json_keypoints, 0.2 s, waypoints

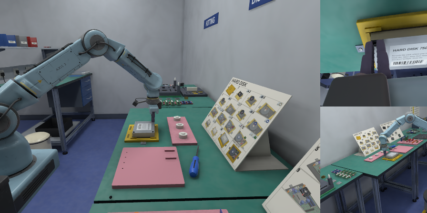R 427 -489 871, 0 1 -100, -100 -9 0, 5. Base. Camera -508 -496 1219, 96 -3 -29, -3 -100 0
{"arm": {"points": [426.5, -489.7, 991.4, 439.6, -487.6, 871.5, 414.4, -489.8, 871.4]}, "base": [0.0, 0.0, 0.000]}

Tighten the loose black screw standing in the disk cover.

{"arm": {"points": [426.8, -491.6, 989.4, 435.7, -494.0, 869.4, 417.3, -486.1, 869.5]}}
